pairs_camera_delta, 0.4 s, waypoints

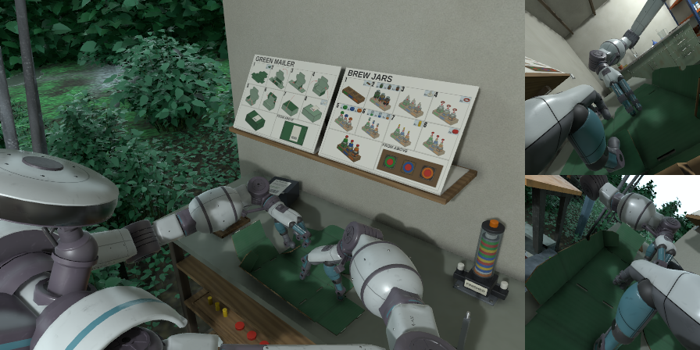R 183 337 1266, 6 87 49, -70 -31 65, 119, tips 22 -10 151, 30 130 154, 6 130 154. L 129 245 1394, 43 89 11, -55 17 82, 25, tips 25 -27 133, 25 -90 135, 8 -54 93. Camera 918, -7 -88 -46

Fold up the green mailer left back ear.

R: position x=+1 y=+13 z=+6 rotation rx=-2.6 ry=+1.4 rz=-1.0 grip=-1 thumb thumb_x=+0 thumb_y=+1 thumb_z=+0 index index_x=+0 index_y=+0 index_z=+0 middle middle_x=-4 middle_y=+2 middle_z=+1 | L: position x=+4 y=+5 z=+3 rotation rx=+1.4 ry=-1.0 rz=+1.4 thumb thumb_x=+0 thumb_y=+1 thumb_z=+0 index index_x=-1 index_y=+1 index_z=+1 middle middle_x=+0 middle_y=+0 middle_z=-1
